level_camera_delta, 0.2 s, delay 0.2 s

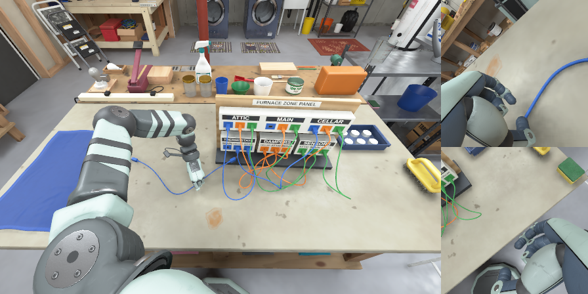R 496 330 101, -78 57 24, 62 72 30, 20, tips 14 17 90, 14 62 92, 5 37 62, -8 34 56. L -103 663 378, -1 100 0, -41 0 91, 12, tips 14 -22 90, 14 -57 91, 6 -37 62, -8 -34 55. Base. Head 31 49. Camera 677, 0 75 66, 100 0 0

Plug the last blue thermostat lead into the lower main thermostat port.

R500500500500500500499t500500500i500500500m500500499r500500500 L500507499500500500501t500500501i500500501m500500500r500501499 B500500500 E499500
